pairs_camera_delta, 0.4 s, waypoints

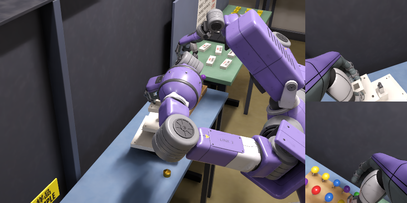R 146 -180 1651, -2 83 55, -90 -26 36, 28, tips 15 25 124, 24 68 125, 6 68 125, -10 40 66. L 27 -5 1331, 7 67 74, 95 17 -25, 21, tips 15 -30 124, 23 -66 125, 6 -65 125, -10 -42 56. Camera 980, 2 -83 -55

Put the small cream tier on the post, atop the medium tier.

R: position x=+0 y=+0 z=+0 rotation rx=-0.1 ry=+0.0 rz=+0.0 grip=+1 thumb thumb_x=+0 thumb_y=+0 thumb_z=+0 index index_x=+0 index_y=+0 index_z=+0 middle middle_x=+0 middle_y=+0 middle_z=+0 ring ring_x=+0 ring_y=+0 ring_z=+0 | L: position x=+11 y=-32 z=+43 rotation rx=-0.1 ry=-0.6 rz=-0.1 grip=-15 thumb thumb_x=+2 thumb_y=-17 thumb_z=-5 index index_x=-1 index_y=+8 index_z=-2 middle middle_x=-1 middle_y=+9 middle_z=-3 ring ring_x=+0 ring_y=+0 ring_z=+0
